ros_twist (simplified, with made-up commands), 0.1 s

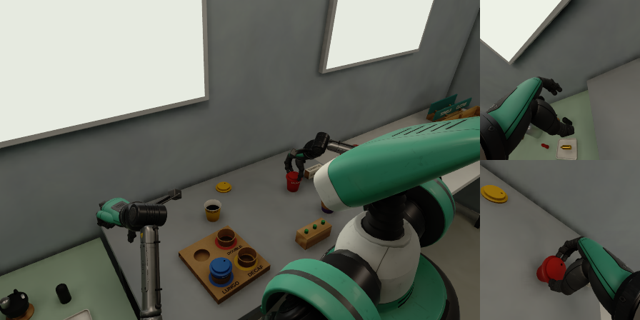R 494 -445 78, 0 0 -100, 94 -33 0, 47, tips 15 12 124, 23 75 124, 6 74 123, -10 42 56, -22 42 51. L 584 265 214, 35 3 -94, -94 -7 -35, 80, tips 15 1 124, 24 -94 125, 7 -94 125, -10 -40 66, -22 -39 59. Base. Camera -85 537 852, 56 -63 -54, -73 -68 3

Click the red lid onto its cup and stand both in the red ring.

right_twist: {linear: {x: -0.002, y: 0.002, z: -0.026}, angular: {x: 0.00, y: 0.00, z: 0.00}}
right_gripper: {position: 0.032}
right_thumb: {thumb_x: 0.000, thumb_y: 0.000, thumb_z: 0.000}
right_index: {index_x: 0.000, index_y: 0.000, index_z: 0.000}
right_middle: {middle_x: 0.000, middle_y: 0.000, middle_z: 0.000}
right_ring: {ring_x: 0.000, ring_y: 0.000, ring_z: 0.000}
right_little: {little_x: 0.000, little_y: 0.000, little_z: 0.000}
left_twist: {linear: {x: 0.000, y: 0.000, z: 0.000}, angular: {x: 0.00, y: 0.00, z: 0.00}}
left_gripper: {position: 0.080}
left_thumb: {thumb_x: 0.000, thumb_y: 0.000, thumb_z: 0.000}
left_index: {index_x: 0.000, index_y: 0.000, index_z: 0.000}
left_middle: {middle_x: 0.000, middle_y: 0.000, middle_z: 0.000}
left_ring: {ring_x: 0.000, ring_y: 0.000, ring_z: 0.000}
left_little: {little_x: 0.000, little_y: 0.000, little_z: 0.000}
cmd_vel: {linear: {x: 0.000, y: 0.000}, angular: {z: 0.00}}
